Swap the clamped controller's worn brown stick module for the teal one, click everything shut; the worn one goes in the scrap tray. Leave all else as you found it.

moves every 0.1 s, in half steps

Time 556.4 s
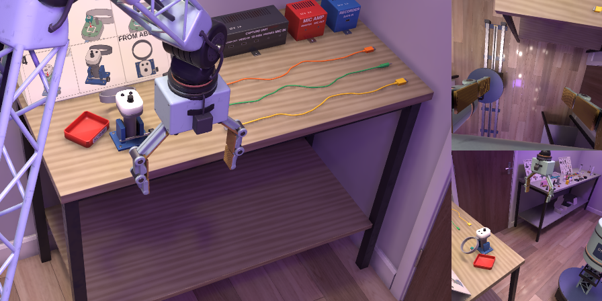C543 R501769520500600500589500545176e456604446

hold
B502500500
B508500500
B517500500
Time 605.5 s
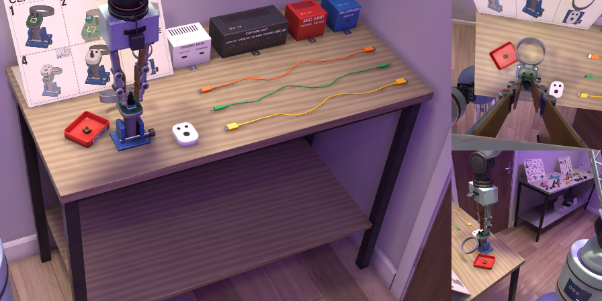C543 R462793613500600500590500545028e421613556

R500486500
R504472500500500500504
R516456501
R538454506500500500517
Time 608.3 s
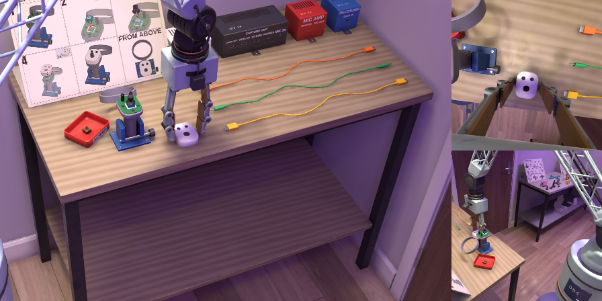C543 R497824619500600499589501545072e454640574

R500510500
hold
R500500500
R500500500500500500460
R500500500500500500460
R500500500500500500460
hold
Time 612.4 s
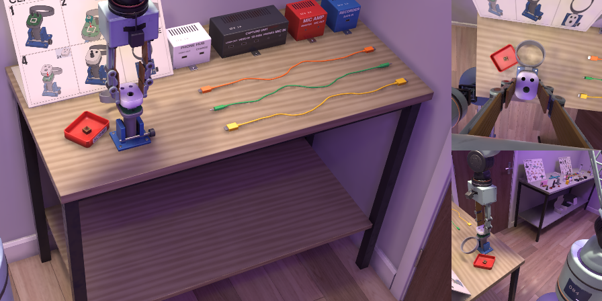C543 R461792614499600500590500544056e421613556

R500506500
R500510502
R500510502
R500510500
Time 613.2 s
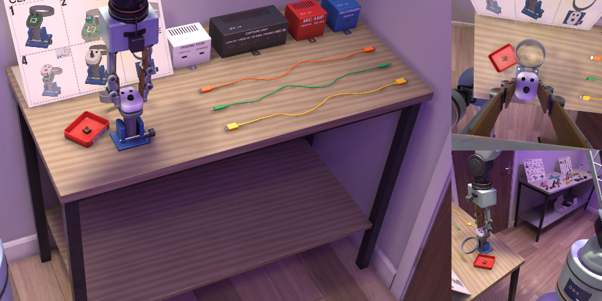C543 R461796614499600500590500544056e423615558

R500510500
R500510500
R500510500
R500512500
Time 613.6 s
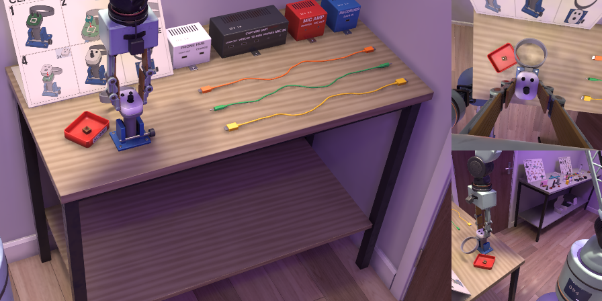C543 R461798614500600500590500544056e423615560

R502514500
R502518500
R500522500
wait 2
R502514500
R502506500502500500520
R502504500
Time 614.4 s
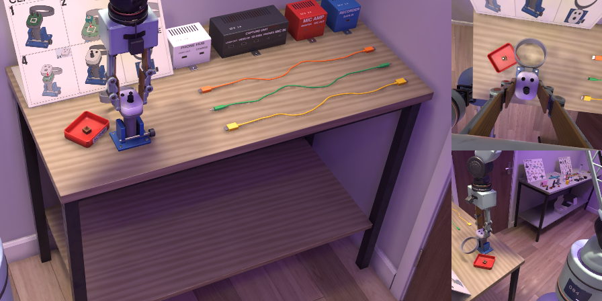C543 R461798614500600500590500544056e423616560

hold
R500500500500500500500
R498496500
R498486500
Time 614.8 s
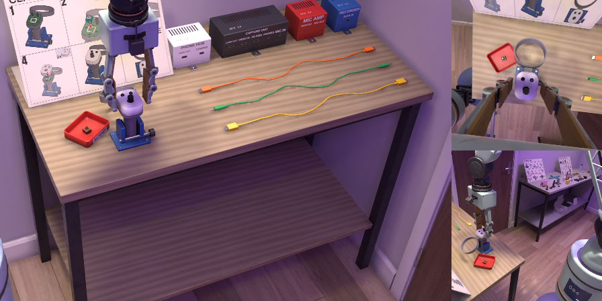C543 R461798614500600500590500544076e423616560

R500470498
R500440498
R505418492500500500515
R513406473
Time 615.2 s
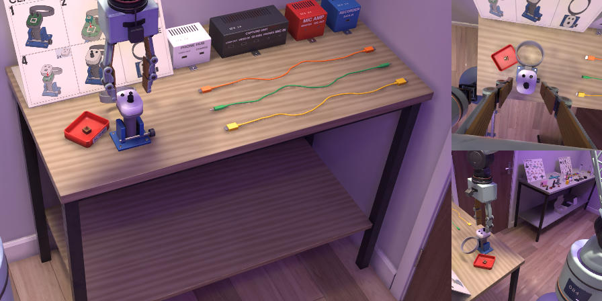C543 R461789614500600500590500544076e418610552

R524410454500500500529
R530420443
R530434441498500502518
R524454454
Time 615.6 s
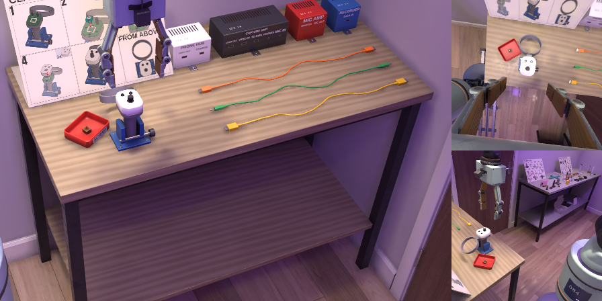C543 R467769603500600502590499544110e413602536

R517472469
R507488487
hold
hold
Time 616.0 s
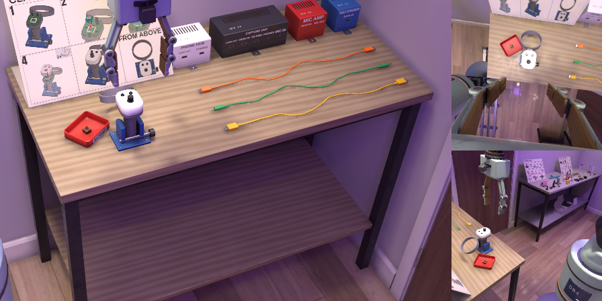C543 R469765599500600501590500544110e412601532

hold
hold
hold
hold
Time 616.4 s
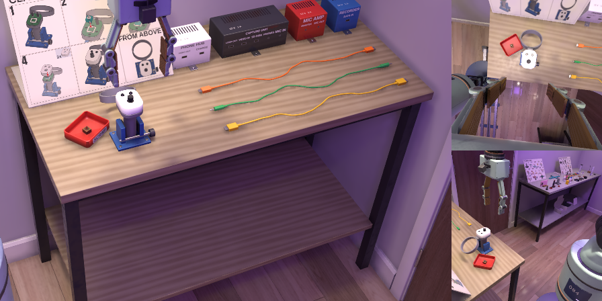C543 R469765599500600500590500544110e412601533

hold
hold
hold
hold
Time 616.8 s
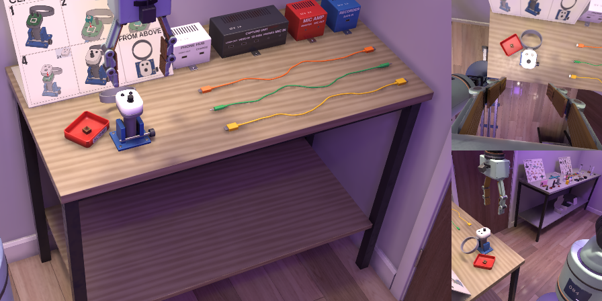C543 R469765599500600500590500544110e412601533

hold
hold
hold
hold
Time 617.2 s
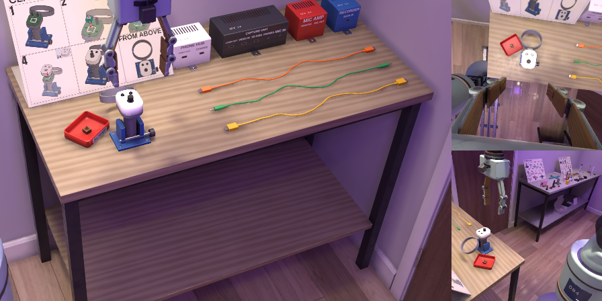C543 R469765599500600500590500544110e412601533

done
